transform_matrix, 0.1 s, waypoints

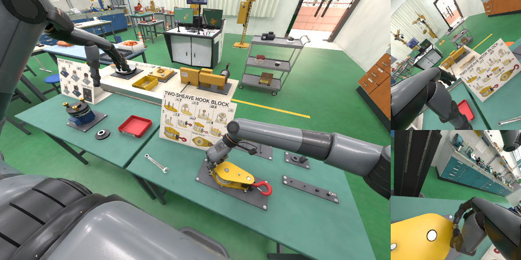R 429 64 877, 0 0 -100, -72 69 0, 1, tips 16 32 107, 25 56 109, 6 44 67, -13 41 60. L 405 451 1246, 0 0 -100, -100 0 0, 96, tips 17 13 122, 29 -106 123, 6 -107 125, -18 -107 121. Base. Camera 123 32 1435, 62 27 -73, 40 -92 0
right matrix: -0.693 -0.721 -0.001 0.429 -0.721 0.693 0.000 0.064 0.001 0.001 -1.000 0.877; gripper: 0.001; thumb: 0.016 0.032 0.107; index: 0.025 0.056 0.109; middle: 0.006 0.044 0.067; ring: -0.013 0.041 0.060
left matrix: -0.001 -1.000 -0.001 0.405 -1.000 0.001 0.000 0.451 0.000 0.001 -1.000 1.246; gripper: 0.096; thumb: 0.017 0.013 0.122; index: 0.029 -0.106 0.123; middle: 0.006 -0.107 0.125; ring: -0.018 -0.107 0.121
base: 0.000 0.000 0.000

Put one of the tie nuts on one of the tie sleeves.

right matrix: -0.694 -0.720 -0.001 0.429 -0.720 0.694 0.000 0.065 0.001 0.001 -1.000 0.876; gripper: 0.000; thumb: 0.018 0.036 0.106; index: 0.025 0.053 0.107; middle: 0.006 0.044 0.068
left matrix: 0.000 -1.000 0.000 0.405 -1.000 0.000 0.000 0.451 0.000 0.000 -1.000 1.246
